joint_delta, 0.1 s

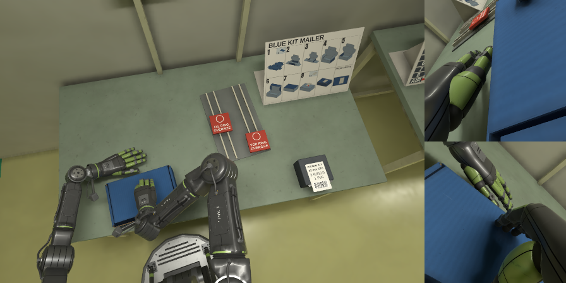R joints 83 17 -119 121 25 -87 119, 400 -17 889, 14 1 -99, 99 2 14, 96, tips 15 -20 120, 21 102 125, 4 103 126, -13 103 121, -28 102 104. L joints 44 12 -37 47 86 -63 -81, 559 43 802, 5 -28 -96, -16 94 -29, 28, tips 55 -104 74, 27 -143 97, 5 -151 106, -17 -145 97, -40 -123 85. Torso joints 476. Base. Camera 181 -221 1945, 32 -10 -94, -31 -95 0

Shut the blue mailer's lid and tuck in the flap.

R486490480493459483518492t504528507i500500500m500500500r500500500l500500499 L501500500499500500500501t500500500i499500500m500497496r500500499l500499499 B500500500
